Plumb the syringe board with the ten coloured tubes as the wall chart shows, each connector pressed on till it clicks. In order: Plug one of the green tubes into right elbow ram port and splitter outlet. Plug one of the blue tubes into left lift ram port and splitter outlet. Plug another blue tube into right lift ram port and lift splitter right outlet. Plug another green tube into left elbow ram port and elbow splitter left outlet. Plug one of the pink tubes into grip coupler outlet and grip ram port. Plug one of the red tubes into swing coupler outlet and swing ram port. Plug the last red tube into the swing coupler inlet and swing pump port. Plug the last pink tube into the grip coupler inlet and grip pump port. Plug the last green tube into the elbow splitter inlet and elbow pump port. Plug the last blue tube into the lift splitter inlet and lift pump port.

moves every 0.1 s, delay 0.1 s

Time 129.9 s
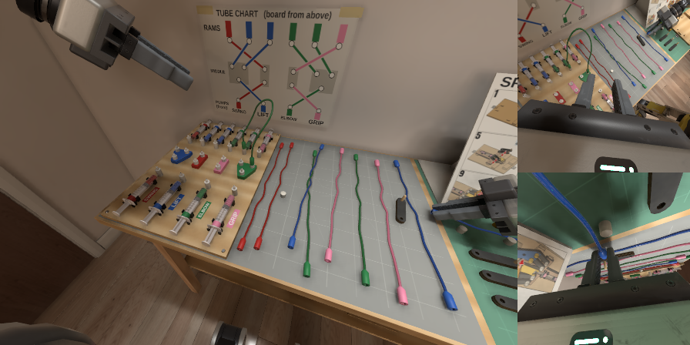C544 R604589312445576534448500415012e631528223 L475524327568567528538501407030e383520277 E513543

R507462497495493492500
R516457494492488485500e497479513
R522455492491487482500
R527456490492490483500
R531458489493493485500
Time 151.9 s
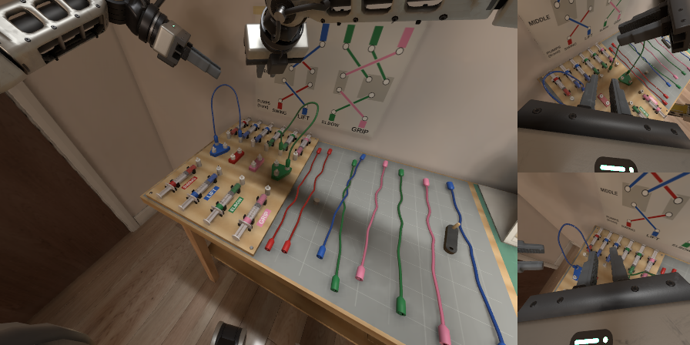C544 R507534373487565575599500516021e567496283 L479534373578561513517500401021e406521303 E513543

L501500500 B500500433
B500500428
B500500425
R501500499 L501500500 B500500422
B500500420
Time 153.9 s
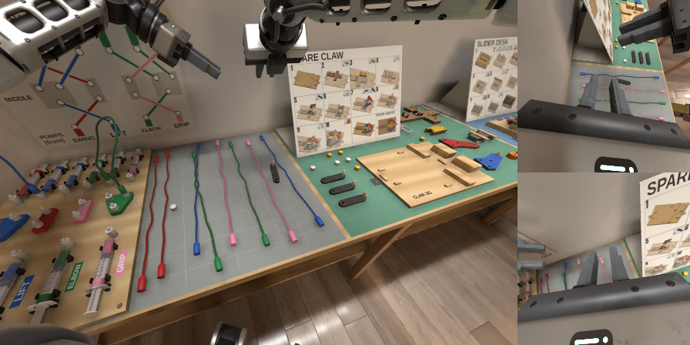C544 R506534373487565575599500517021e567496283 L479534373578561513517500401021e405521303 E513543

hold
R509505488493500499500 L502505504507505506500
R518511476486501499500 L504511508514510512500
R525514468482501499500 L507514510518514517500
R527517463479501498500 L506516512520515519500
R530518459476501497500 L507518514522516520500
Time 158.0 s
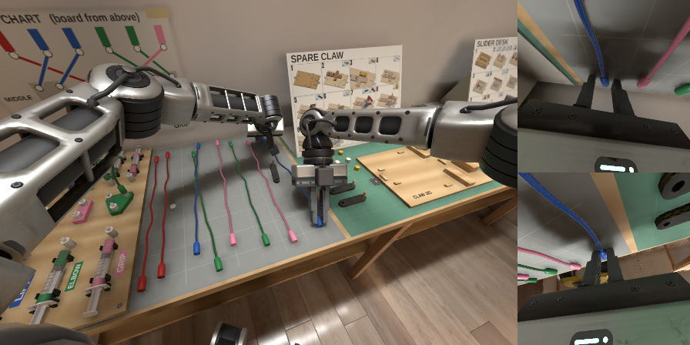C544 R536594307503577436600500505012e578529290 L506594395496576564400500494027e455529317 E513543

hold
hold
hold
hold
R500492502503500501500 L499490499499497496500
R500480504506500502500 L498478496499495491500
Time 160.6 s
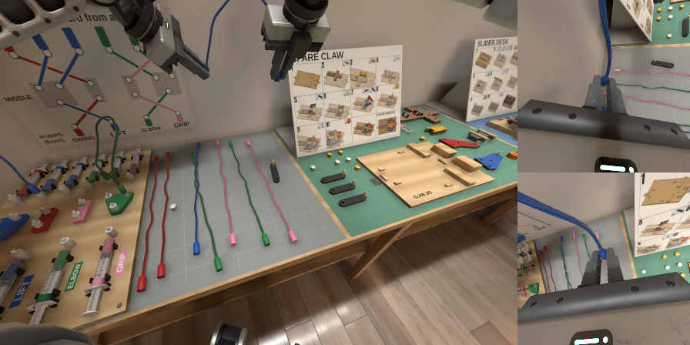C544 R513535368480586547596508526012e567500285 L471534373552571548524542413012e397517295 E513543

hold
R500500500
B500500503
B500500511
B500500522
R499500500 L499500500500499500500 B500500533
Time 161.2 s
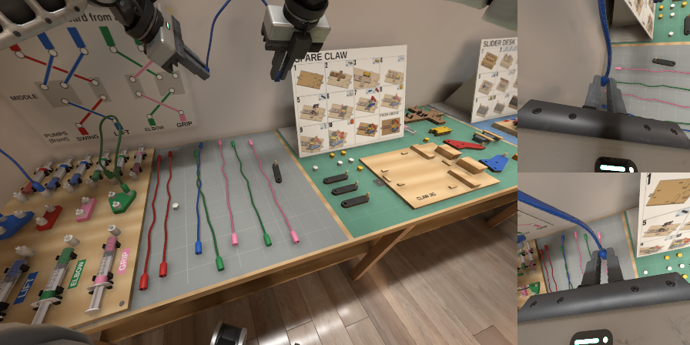C544 R513535368480586547596508526012e567500285 L471534373552571548523543413012e397517295 E513543

L498500500 B500500543
R498500500 B500500553
B500500561
L499500500 B500500567
R500500500 B500500572
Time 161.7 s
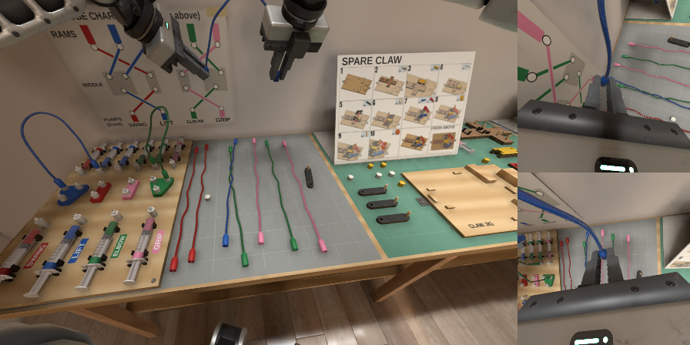C544 R513535368480586547596508526012e566500285 L470534373551571549524543413012e396517294 E513543

B500500576
B500500578
B500500578
R500500500 B500500576
B500500572
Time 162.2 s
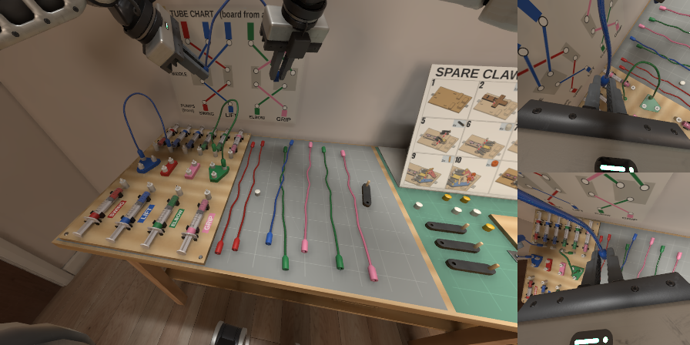C544 R513535368480586547596508526012e566500285 L470534373551571549524543413012e396517294 E513543

B500500566
B500500559
B500500552
R501500500 B500500543
L501500500 B500500532
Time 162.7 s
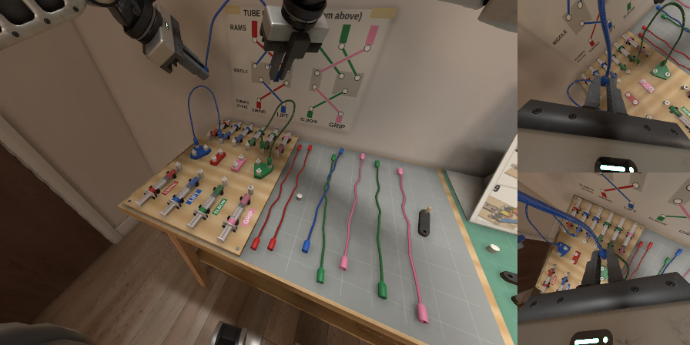C544 R513535368480586547596508526012e566500285 L470534373551571549524543413012e397517294 E513543

B500500521
R501500500 B500500509
R502500500 L502500500
hold
hold
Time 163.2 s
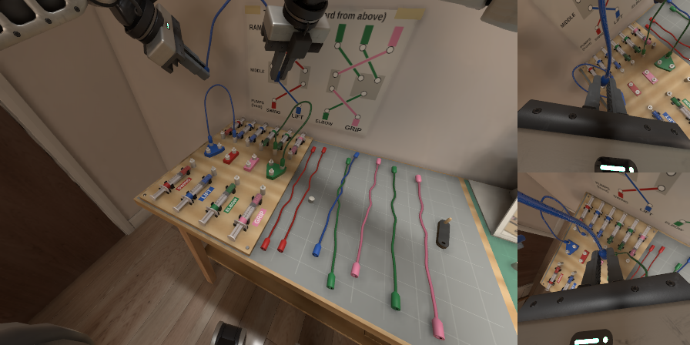C544 R513535368480586547596508526012e567500285 L471534373551571549524543413012e397517295 E513543

hold
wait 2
R480501512510499501500 L501502501491493490500
R461502524520499501500 L501503501482486480500
R453505527523499501500 L500505502479484477500
R458506525521499501500 L501507501481486478500
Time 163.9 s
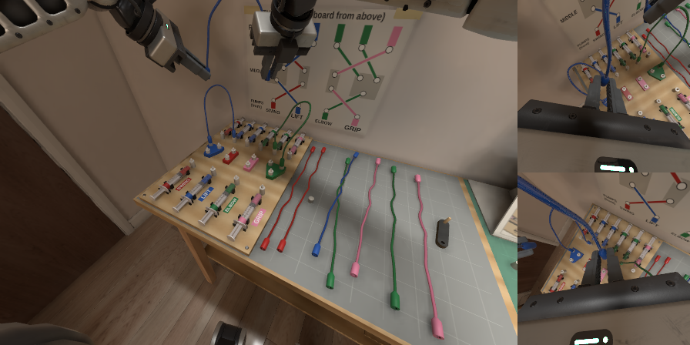C544 R503536375479576562596504528012e560502286 L471535373558569544542521412012e396519295 E513543

R474517516514499501500 L501517501488491486500
R489531506 L500532501
R498551501 L501552500
R500566500 L500567500e494518496
R499565500 L499565500
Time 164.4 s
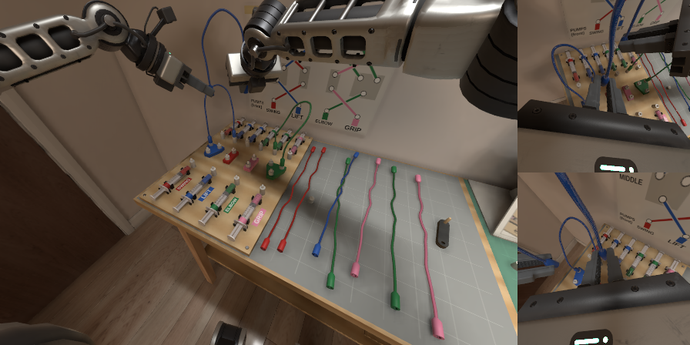C544 R494553381478564573596500529012e556510290 L472553374564565541553500415012e393527293 E513543

R499553499 L500552499
R500536499 L500536499
R501523499 L500523500
R501510500 L500510500
R500503500 L500503500
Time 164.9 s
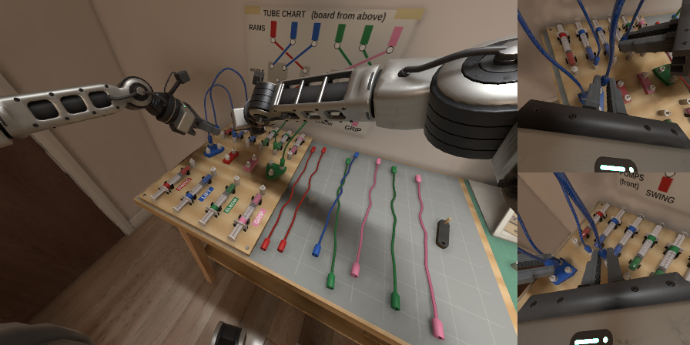C544 R494575380478564573596500529012e555519292 L472575374565564541553500415012e393533293 E513543

hold
hold
R498508500 L498510499
R497516500 L497518499
R498515501 L498517500
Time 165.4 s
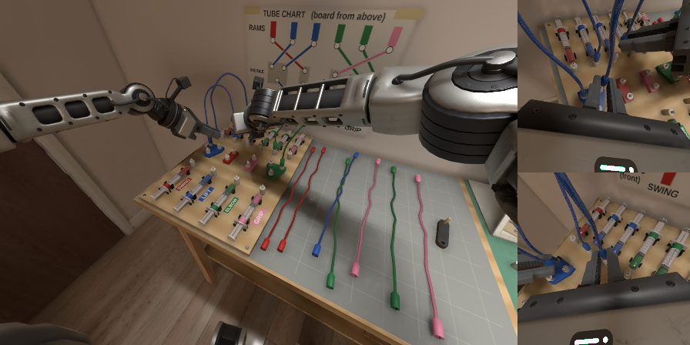C544 R493579380478564573596500529012e554521292 L471580373565565541553500415012e393534293 E513543

R500509501 L500509500
R501507500 L500507499
R500508500e503509500 L500508500
R500510500 L500510500
R500514500 L500514499
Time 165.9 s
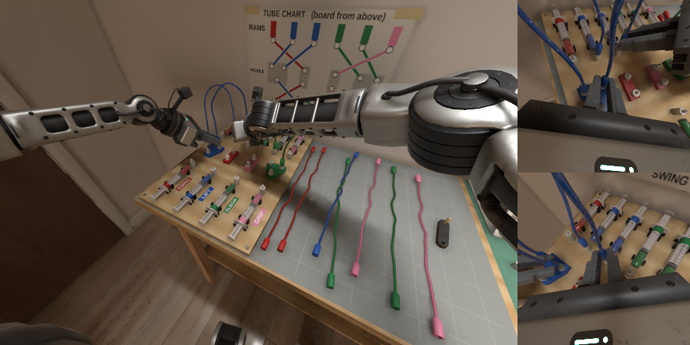C544 R493583381478564574596500529012e554525293 L471583374565564541553501415012e393536294 E513543

R500518500 L500518500
R499521500 L500522500
R499519500 L500520500
L499517499
hold
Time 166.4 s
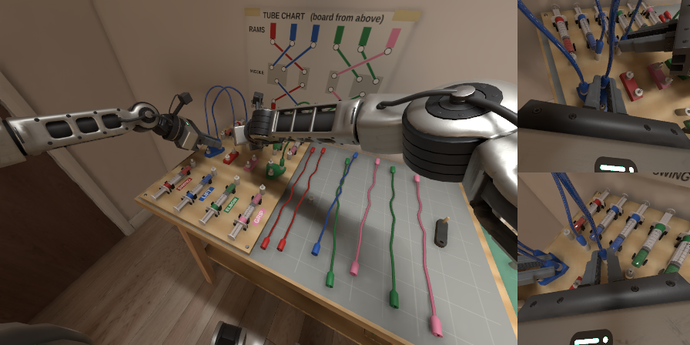C543 R493585382477562575596500529012e554527294 L471585375566562543554502416012e393537294 E513543

hold
hold
R500509500 L500509499
R500502500496500499510 L500502499496500502510
R500501500497500499509 L500501499497500502509
R499498501499500500500
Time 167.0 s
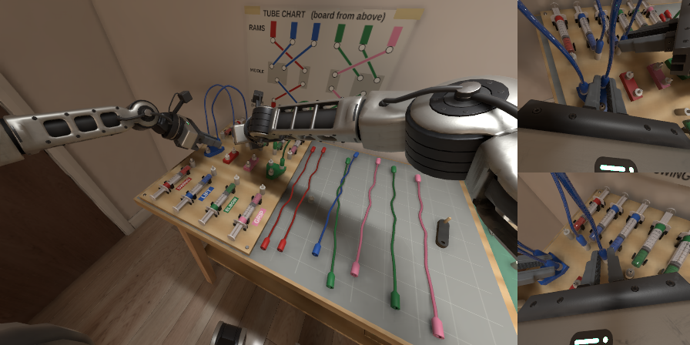C544 R493585381477564574596500529022e554526293 L471585373565564541554500416022e393536293 E513543

hold
R501498499 L499498500
R504492492 L492492497
R505483485 L486482492
R498469481 L490469484
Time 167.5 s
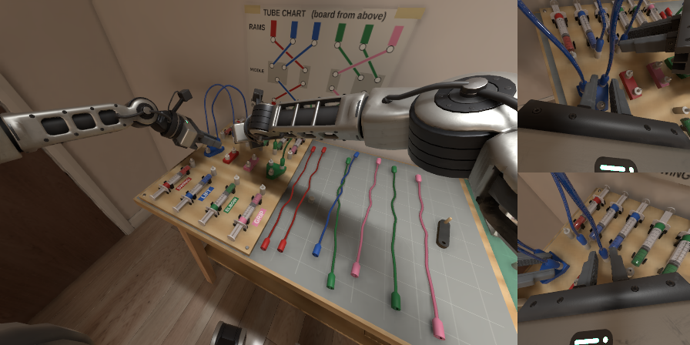C544 R494582378477564573596500529021e558522292 L469583372564565541554500416021e391535291 E513543

R490458482e504468494 L497457480e488484484
R489448488e500467492 L501447485e492482490
R493442495e499471492 L502441493
R496439499e499474491 L502439498
R497440500e498477491 L502439499
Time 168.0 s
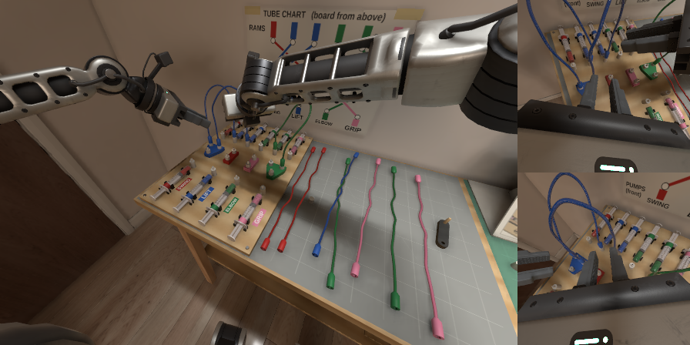C544 R490556372477564573596500529021e559506288 L467556366564564541554500416021e388526286 E513543

R498447500e496481492 L502446499
R498458500 L501457499
R499476500 L501476500
L501492500
L500500501
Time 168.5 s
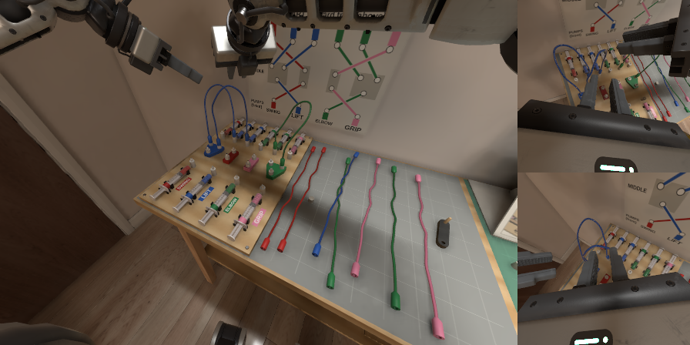C544 R489534372477565573596500530021e557499285 L468534365564565541553500415021e390521289 E513543

R500501501
B500500499
B500500489
B500500473
R502500501 L502501500 B500500456
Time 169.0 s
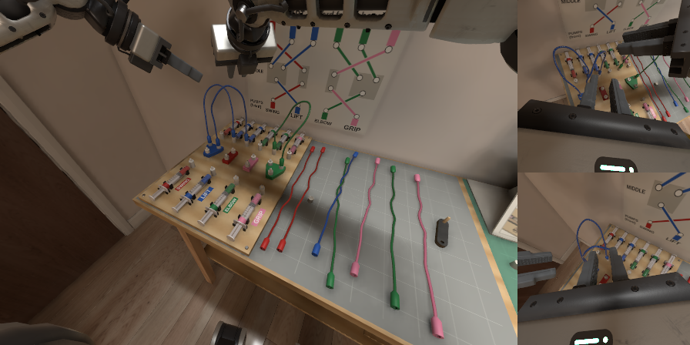C544 R489534372477564573596500530021e558499285 L468534365565564541553500416021e392521290 E513543

B500500444
R502500500 B500500440
L501500500 B500500444
B500500455
L499500500 B500500471
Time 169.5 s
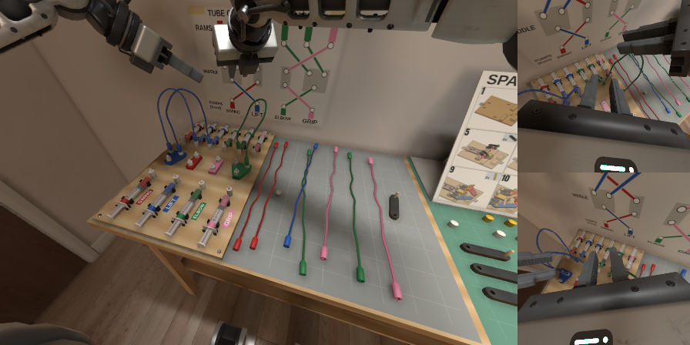C544 R490534372477564573596500530021e559499285 L468534365564565541553500415021e391521290 E513543

R498500500
R497500500 L497500500
hold
hold
hold
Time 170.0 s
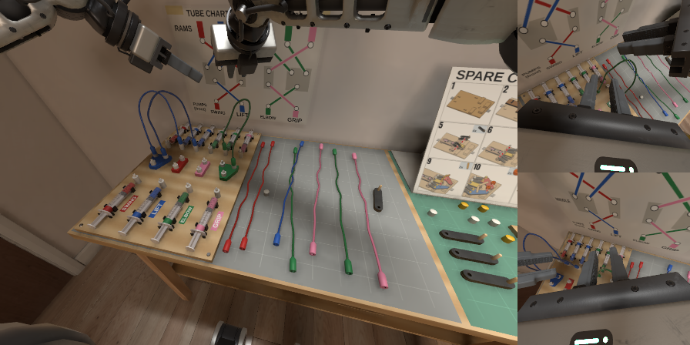C544 R489534372477564573596500530021e557500286 L468534365564565541554500416021e390521289 E513543

R514503500501493493500 L509503488495498502500
R528505499501486485500 L519505476489496504500
R540506499502483480500 L527505468486495506500
R543507499502480477500 L528506465484494507500
R547508499502478474500 L530508461482493508500
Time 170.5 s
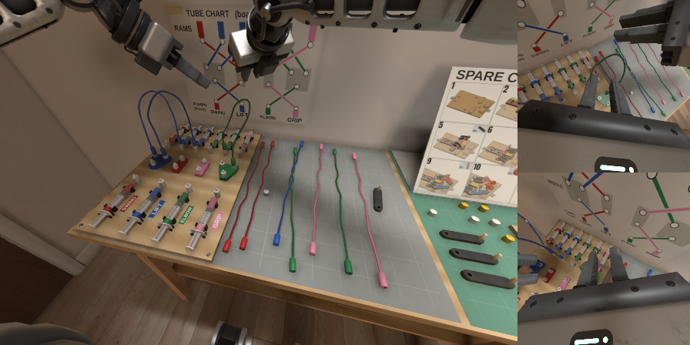C544 R504536372478569569582474551021e569500285 L478536352556577532560489421021e394517292 E513543

R551508500502476473500 L533509459481493508500
R553508500503475471500 L535509457480493508500e526479517
R553509500503475471500 L536509455479492508500e530478517
R551510500503474470500 L537509454479492508500e534481518
R549510500502474470500 L537511455479493508500e537484518
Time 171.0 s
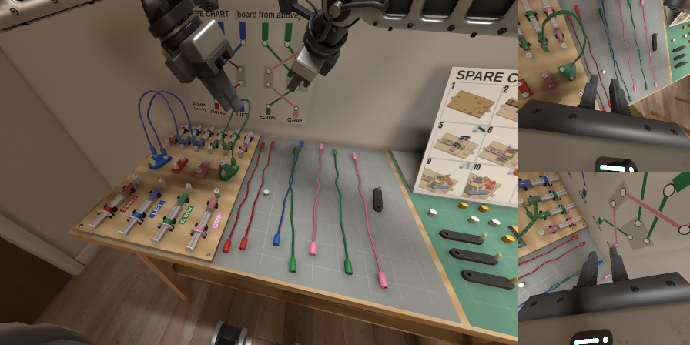C544 R530540372485575565534442574021e586502280 L495541331541590510572474436021e408507301 E513543

R545511500502475471500 L537511457480493508500
R541512501502476472500 L537512458481493508500
R535514501502477474500 L537514460482493509500
R530516502501478477500 L537516462484493509500
R526521503499479479500 L541521461487493510500
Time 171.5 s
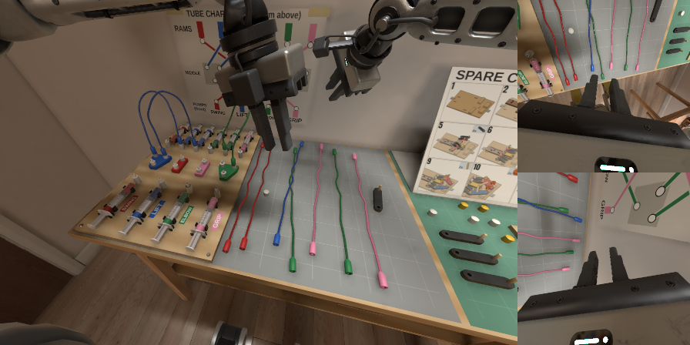C544 R552547372495577563467439572021e595505276 L515548308526595481585468457021e432502309 E513543

R524527504498480480500 L544526461489494510500
R522532504498480480500 L545532462489494510500
R520534505498480481500 L542535464489494510500
R516535505497481482500 L536535469489494510500e553515499
R512535504497481481500 L528534476489494510500
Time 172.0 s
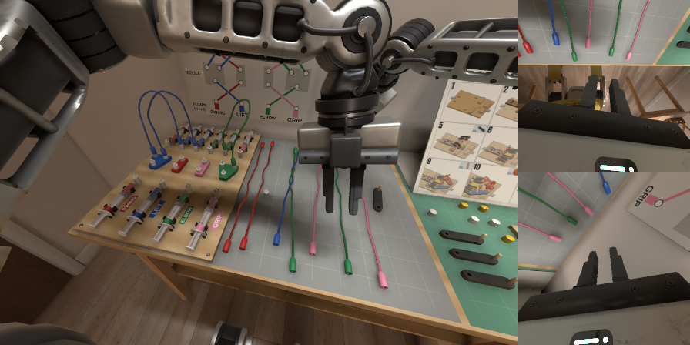C544 R564563374501581559424462553021e597513278 L538564287510592463594479474021e463506312 E513543

R506533504497480481500 L517533485490494511500
R502532503497479481500 L508532491491495512500
R500529502497480483500e491508508 L504528495491495512500
R500524502497483485500 L502523497492496510500
R500513501498490491500 L500514499496498506500
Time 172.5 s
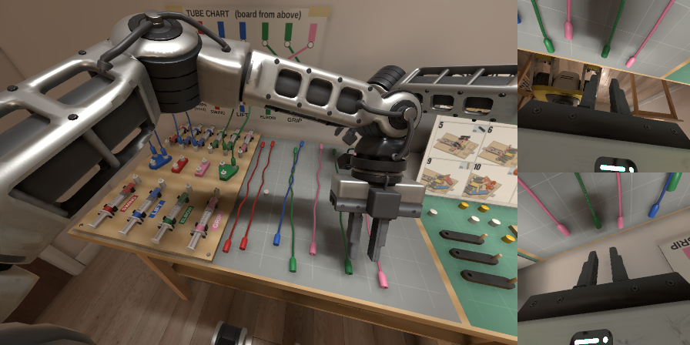C544 R567581376507583556402495521021e593518282 L545581281495584446599497486021e478519310 E513543

R500505500 L500505500499499502500
hold
hold
R497509498504500499504 L499509502496500500505
R495517495508499499500 L499518504492499501500
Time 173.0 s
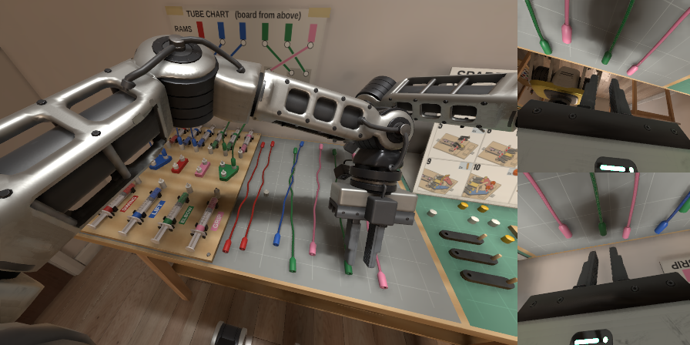C544 R567583376509582556401500515021e593519282 L545583281493583444599500488021e478522311 E513543

R495519495507499500500 L500520504493499501500
R496516497504499500500 L500516502496500500500
R498513498 L499513501498500500500
R499511499501500500500 L500510501
R500507500 L500507500
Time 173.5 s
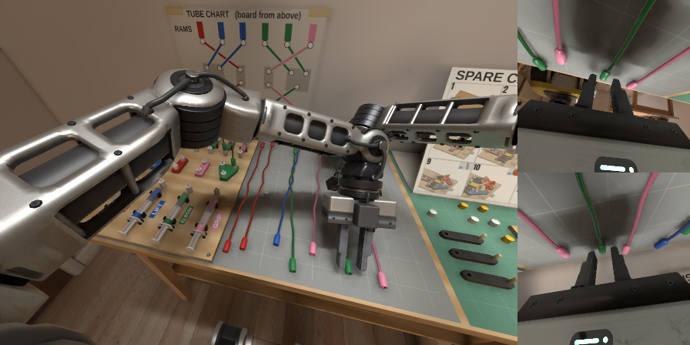C544 R565592374509577563401500514025e594522282 L544592282493577436599500488026e479530311 E513543

R500505500 L500505500
L500503500
hold
R500502500
R500502500499500500475 L500502500500500500474
hold
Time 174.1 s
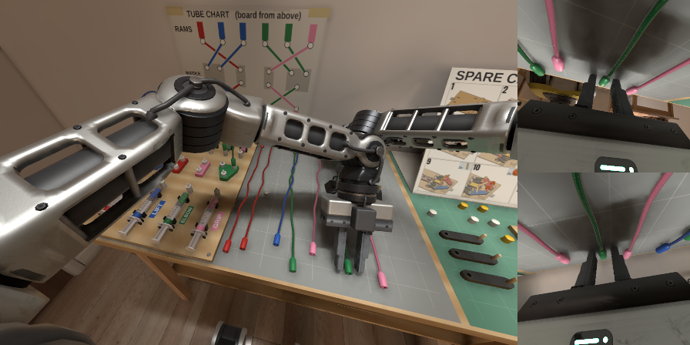C544 R565594374509576564401500514025e594523282 L544594282493577436599500489026e480531311 E513543

R500502500500500500500
hold
hold
hold
R500491499500504504500 L498491502503501499500
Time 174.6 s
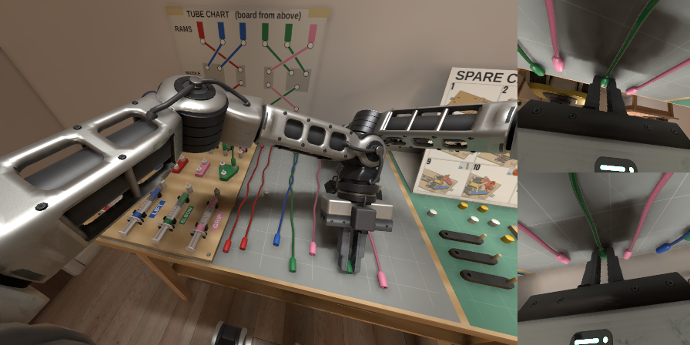C544 R565594374509576564401500514012e594523282 L544594282493577436599500489012e480531311 E513543

R500479497501508508500 L496479505506501497500
R500468496502510511500 L494469507508501495500
R500466494502512513500 L492466508508501495500
R500465494502513514500 L490466511509501495500
R500466493502513514500 L486467513510501495500
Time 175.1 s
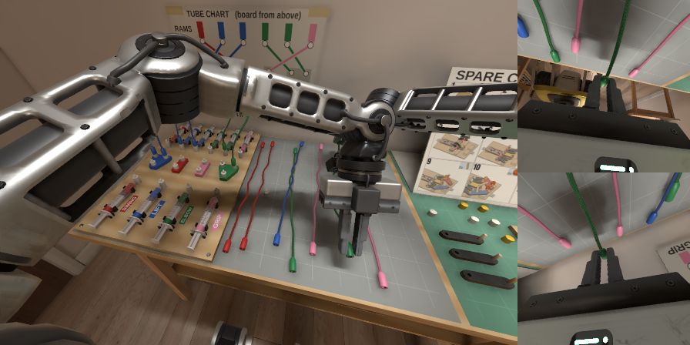C544 R565578372506576565408479533012e599517278 L541579286498585448599494486012e471517312 E513543

R499467492501513515500e508484489 L479467517510501495500
R497468491501514516500e507484489 L472467521510502496500
R495468490501515516500e507488490 L464467525511502495500
R494468489501516517500 L458468528512502495500
R493469488501516518500 L454469532512502495500
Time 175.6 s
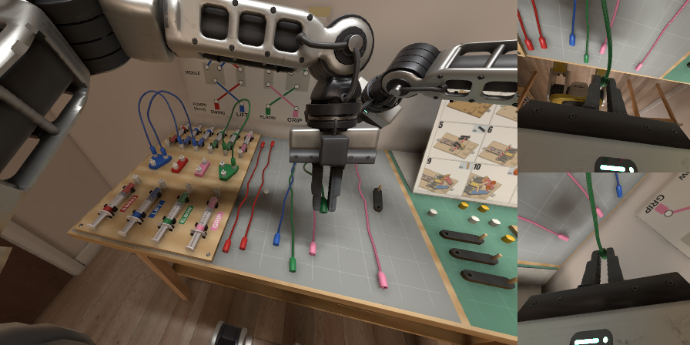C544 R563560366501575566431453555012e604509272 L524561298506594467597487482012e449502311 E513543

R491470488501516518500 L453470535512502495500
R490473487501517519500 L454473536513502495500
R488476486501518520500 L456476537514503495500
R483479485500519521500 L460479540515503495500e460496483
R476480483499519523500 L463480544516502496500
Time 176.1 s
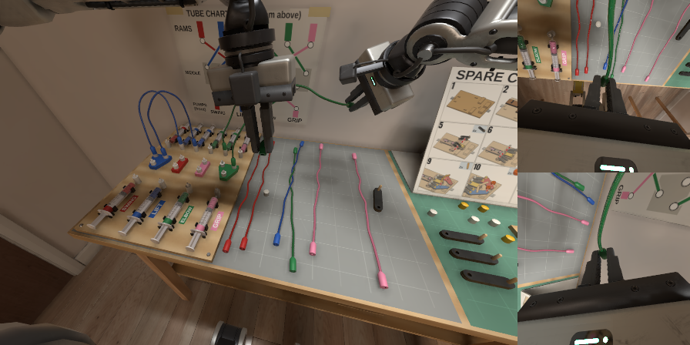C544 R557546359496573568473434570012e606505267 L500546318516598491595482473012e422498304 E513543

R464481481499520524500 L464481549517502496500
R455482480498521525500e487485504 L464482554518503496500
R447484480498521526500 L465483555519503495500
R443486481498522527500 L468485554520502495500
R441489484498522527500 L471488550520502495500
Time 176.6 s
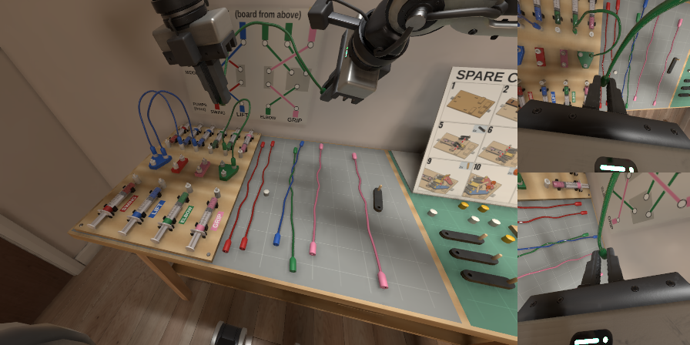C544 R531537348488571569533437570012e598499270 L481537347525594523592485463012e407502298 E513543

R439492489498522527500 L473492544519503496500
R438496496497521528500 L476496536519502496500
R437499502496521528500e454499521 L480500529520502496500
R433502509495522529500 L483502525521502497500
R429503513495522529500 L484504521520501497500
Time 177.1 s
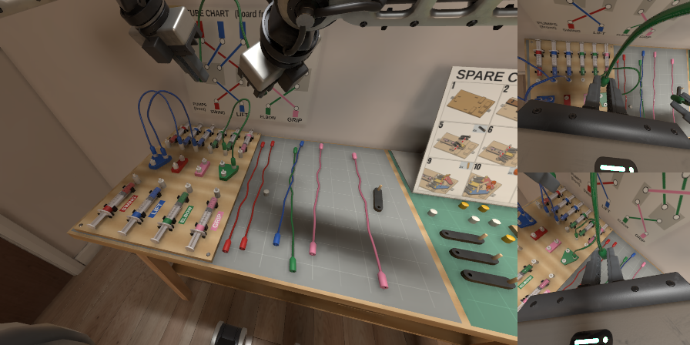C544 R497534347481568571583472548012e575497282 L469534366533577554589494455012e396510292 E513543

R439505513496518525500 L487505516517501498500e483512486
R454508510498514519500 L491508511513501498500
R476520506499508511500 L497519505507501499500
R493536503 L499536502
R501554501 L500554501
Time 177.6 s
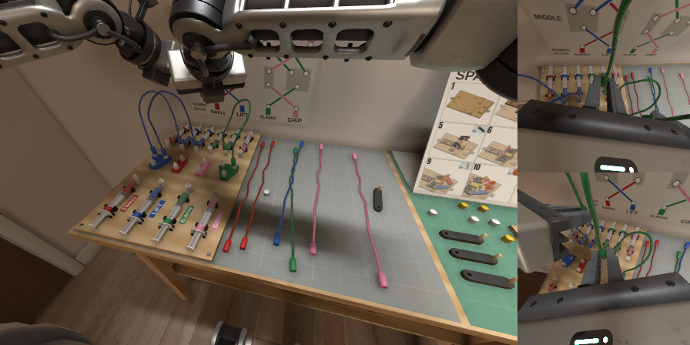C544 R476544352478565573596500529012e557505288 L465544371536564567588500453012e390517287 E513543

R501566500 L500566500
R500563499e498529508 L499564499
R500551499e497523505 L500551499
R500535499e497517503 L500534499e502507504
R500523500e498512502 L500522500e502503503
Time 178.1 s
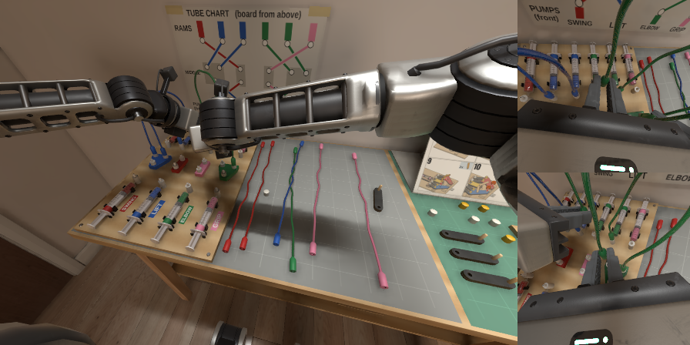C544 R476573351477565573596500530012e556519292 L465573371536565567588500453012e390526288 E513543

R501511500 L500510500
L500504500
hold
hold
R501508500 L499508500
R501515500 L498516500
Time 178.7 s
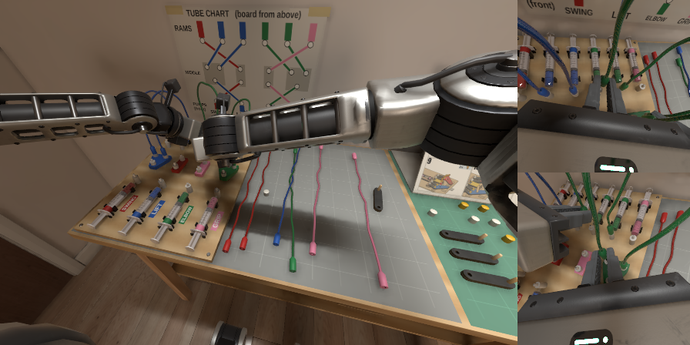C544 R476576351478565573596500529012e556521292 L465576371536564567588500453012e390527289 E513543

R500514501 L498516500
R499509500 L499509500
R500507499 L500506499
R500508500 L500507500
R500511500 L500511500
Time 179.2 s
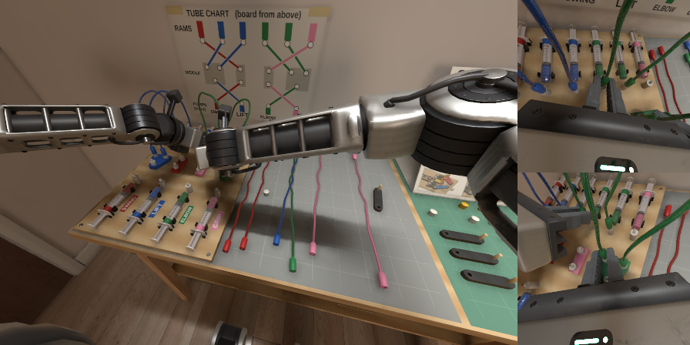C544 R476582351477565573596500530012e555525293 L464583371536565567588500453012e390529290 E513543

R500514500 L499514500
R500518500 L500518501
R500521500 L500521501
R500517500 L500518501498500501500
R500517500 L499517500
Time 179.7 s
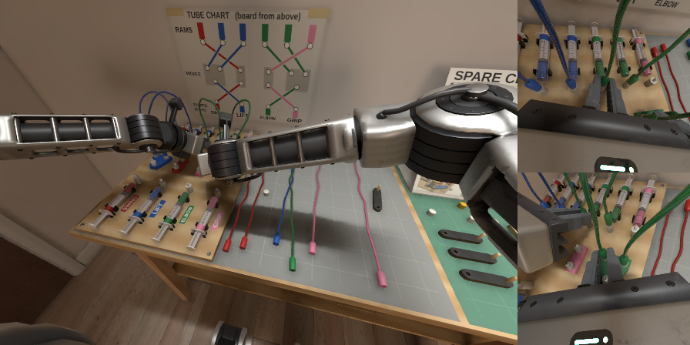C543 R476585353477562575596500529012e555528294 L464585372537562569588501453012e390531291 E513543

R500517500
hold
R500515500 L500515500
R500508500e497498500 L500509500
R500502500496500499510e500493499 L500502500496500501510
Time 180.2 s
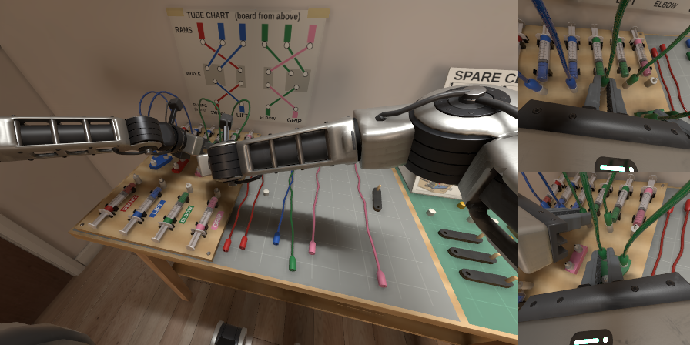C543 R476585352477563575596500529012e555527293 L464585371537562569588501453012e390531290 E513543

R500500500497500499509 L500501500497500501509e502494502
hold
R500498500
R501499499 L499499499
R503493493 L496492493
